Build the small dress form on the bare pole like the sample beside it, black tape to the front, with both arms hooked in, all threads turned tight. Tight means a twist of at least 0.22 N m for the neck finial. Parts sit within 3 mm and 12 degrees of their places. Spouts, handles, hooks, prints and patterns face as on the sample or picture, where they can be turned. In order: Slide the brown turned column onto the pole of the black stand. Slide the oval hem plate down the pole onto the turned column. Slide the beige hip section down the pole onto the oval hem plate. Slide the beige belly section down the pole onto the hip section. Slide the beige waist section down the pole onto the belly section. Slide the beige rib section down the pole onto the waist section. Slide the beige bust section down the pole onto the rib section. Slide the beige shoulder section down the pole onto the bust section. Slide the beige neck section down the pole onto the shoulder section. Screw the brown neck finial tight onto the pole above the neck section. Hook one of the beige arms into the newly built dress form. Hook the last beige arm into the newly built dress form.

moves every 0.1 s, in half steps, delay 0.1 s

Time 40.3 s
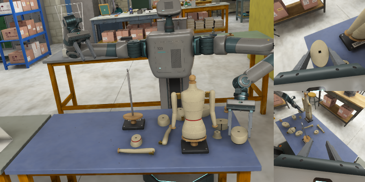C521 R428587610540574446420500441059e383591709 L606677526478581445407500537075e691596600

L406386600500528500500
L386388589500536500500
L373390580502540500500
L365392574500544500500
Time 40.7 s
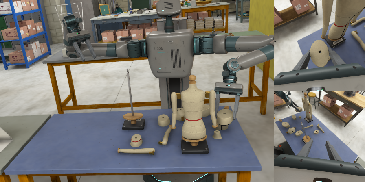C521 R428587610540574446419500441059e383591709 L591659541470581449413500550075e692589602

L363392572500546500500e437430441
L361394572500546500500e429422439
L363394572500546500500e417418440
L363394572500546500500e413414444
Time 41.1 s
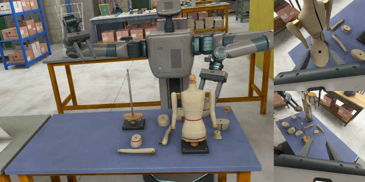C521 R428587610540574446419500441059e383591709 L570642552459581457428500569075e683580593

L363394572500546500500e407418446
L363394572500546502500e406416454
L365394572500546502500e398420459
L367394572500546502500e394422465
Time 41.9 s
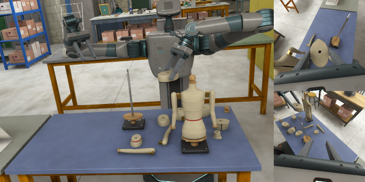C521 R428587610540574446419500441059e383591709 L527610573444581482470500595075e651554578

L359412578500544502500e363460474
L355426581500544502500e355470474
L355442581500542502500e349482477
L361462576500538502500e351488483
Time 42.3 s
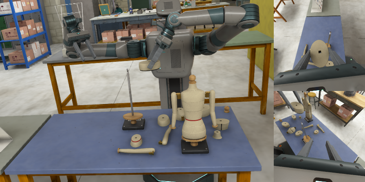C521 R428587610540574446419500441059e383591709 L504597585442581496494500600075e630546574

L371480570500530502500e361494490
L391494559500520502500
L410502548
L434506537
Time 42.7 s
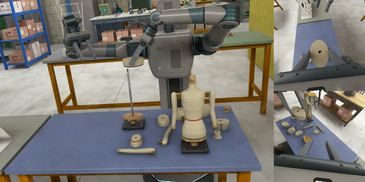C521 R427587610540574446419500441059e383591709 L484594596442581505510500600075e608544573

L455506526
L475504515
hold
hold
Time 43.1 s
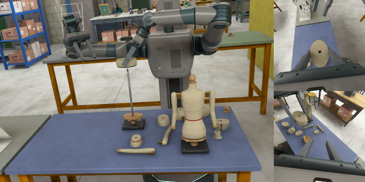C521 R428587610540574446419500441059e383591709 L476595600442581506511500599075e598543573

hold
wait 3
L506496502
hold
hold
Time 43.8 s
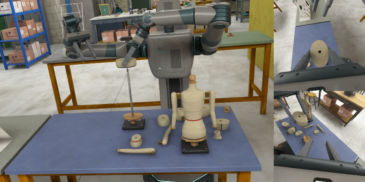C521 R428587610540574446419500441059e383591709 L476595600442581506510500599075e597543573

hold
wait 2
L504502502
L504508502
L504512500
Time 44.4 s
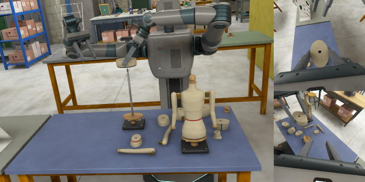C521 R428587610540574446419500441059e383591709 L476595600442581506510500599075e598543573

L504514500
L504514500
L504514502
L504514502
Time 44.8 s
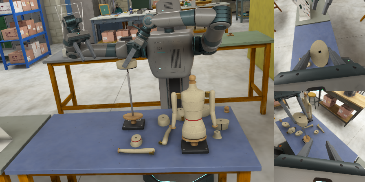C521 R428587610540574446419500441059e383591709 L476598599442581506511500599075e598544573

L504510502
L502506502
hold
hold
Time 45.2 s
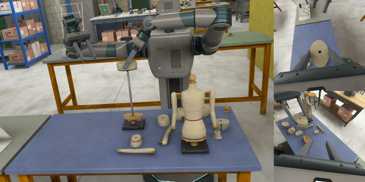C521 R428587610540574446419500441059e383591709 L477600599442581506510500599075e598545572

hold
L504510502
L504522502
L504534502
L504544502
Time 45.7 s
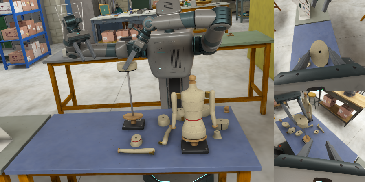C521 R428587610540574446419500441059e383591709 L476601599442581506510500599075e598545572

L504560502e491522488
L502578502e487532485
L502604502e483542481
L502626502e479556477
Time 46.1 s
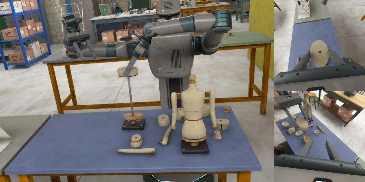C521 R428587610540574446419500441059e383591709 L477610599442581506510500599075e597549570

L504640502e475568475
L504648502e473578473
L504650502500502500500e473590471
L504648502e471596473
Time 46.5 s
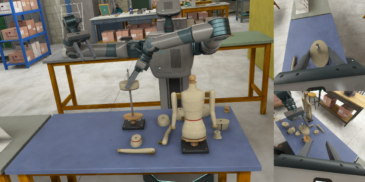C521 R428587610540574446419500441059e383591709 L476631599442581506510500599075e594558567

L504644502e475602475
L504638502e477602479
L502622502e481600483
L502604502e483586489
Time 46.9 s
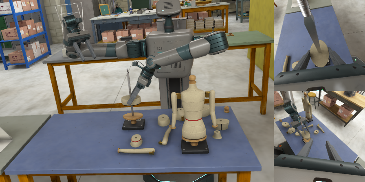C521 R428587610540574446419500441059e383591709 L477654599442581506511500599075e590573562

L502576502
L504554502
L504530502
hold
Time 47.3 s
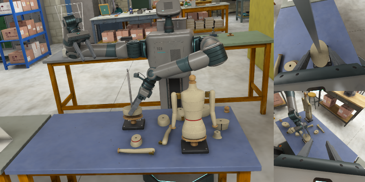C521 R428587610540574446419500441059e383591709 L476669599442581506511500599075e588585561

L502504502
hold
hold
hold
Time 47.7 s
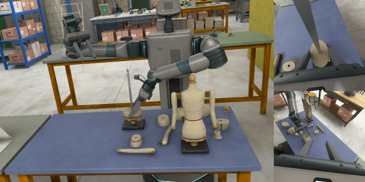C521 R428587610540574446419500441059e383591709 L477671599442581506511500599075e588587561

L502498502500500500521
hold
hold
hold
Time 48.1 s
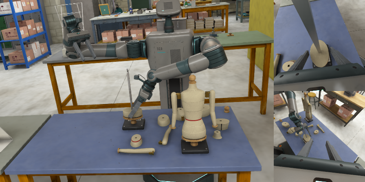C521 R428587610540574446419500441059e383591709 L477671600442581506511500599096e588587561

L506496502
L518480499
L534460496
L554430496e556440499
L568404495e572414505
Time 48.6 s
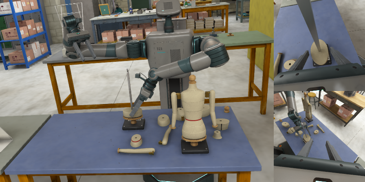C521 R427587610540574446419500441059e383591709 L479668599442581506511500599096e590586560

L574380495500498502500e585396512
L570368495e589394518
L562360495500498504500e587394526
L556354497500498504500e586398532
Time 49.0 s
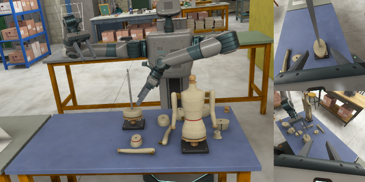C521 R428587610540574446420500441059e383591709 L490650598441581506510501599096e603571562

L548352498500498506500e582404538
L544348498
L540348498502498504500
L538348498502498504500
